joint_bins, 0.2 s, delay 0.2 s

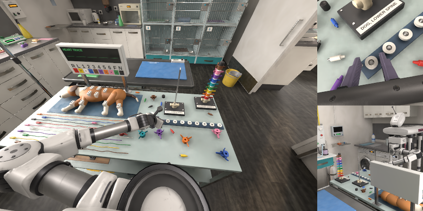R joints -87 95 112 137 133 32 -42, 667 37 29, 61 -35 -71, -49 -87 1, 38. Torso joints 632. Base. Camera 250 8 604, 69 7 -72, 10 -100 0

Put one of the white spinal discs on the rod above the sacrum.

128 128 128 128 128 128 128 0 128 128 128 128
